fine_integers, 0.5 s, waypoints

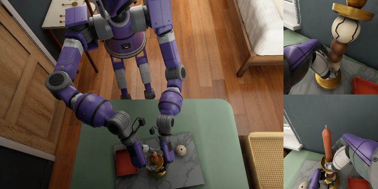R 690 18 1037, 12 55 -82, 98 -22 -1, 16, tips 16 26 124, 16 70 125, 6 43 64, -10 41 57. L 691 25 862, 34 -63 -70, -88 -47 0, 29, tips 15 -17 124, 16 -77 125, 7 -45 63, -10 -43 56. Base. Camera 813 16 1828, -48 1 -88, 19 98 -9
68970,1770,103700,-21005,-16751,-6448,1556,1621,2611,12384,1601,7005,12489,612,4329,6430,-1006,4149,5728,69057,2491,86175,22121,-13331,9282,2874,1536,-1736,12436,1577,-7738,12522,652,-4482,6291,-992,-4324,5588,0,0,0

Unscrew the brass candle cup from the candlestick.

69054,1965,103753,-27991,-6415,-8794,1341,1520,2642,12435,1477,6744,12586,611,4328,7455,-1006,4049,6629,68995,2459,85577,22154,-13329,9171,1396,1434,-4424,11760,1753,-5179,11952,653,-4490,6292,-991,-4332,5591,6,0,1
